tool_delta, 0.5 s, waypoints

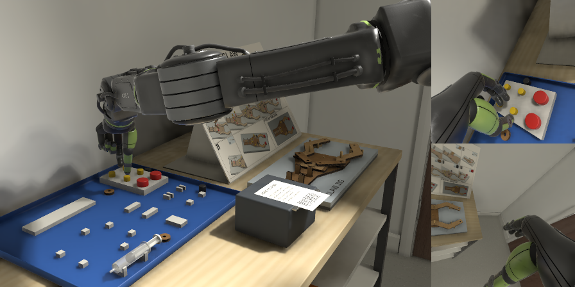R 532 88 1045, 0 100 0, -29 0 96, 96, tips 15 -12 123, 21 106 124, 4 106 125, -13 107 122, -28 104 102. L -196 394 979, -2 100 5, 32 5 -95, 24, tips 15 -28 124, 23 -66 125, 6 -66 125, -10 -40 66, -21 -39 59. Base. Camera 450, 0 33 94, 100 0 0

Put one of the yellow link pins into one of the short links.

R500501500 L501500526500500501501t500500500i500500500m500500500r500500500l500500500 B500500500
